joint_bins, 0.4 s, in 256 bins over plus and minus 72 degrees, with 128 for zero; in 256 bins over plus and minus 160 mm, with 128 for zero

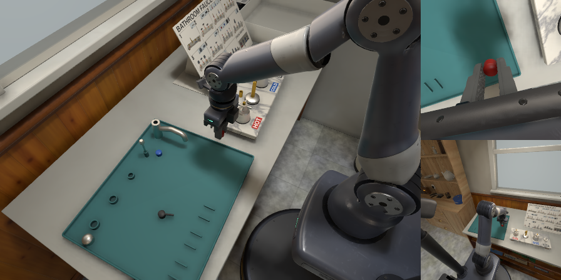R joints 3 31 95 1 54 -2, 477 -22 134, 0 1 -100, -3 -100 -1, 20. Torso joints 498. Base. Camera 250 404 749, 31 -50 -81, -86 -51 -2

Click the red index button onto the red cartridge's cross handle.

154 128 118 129 138 100 0 128 128 128 128
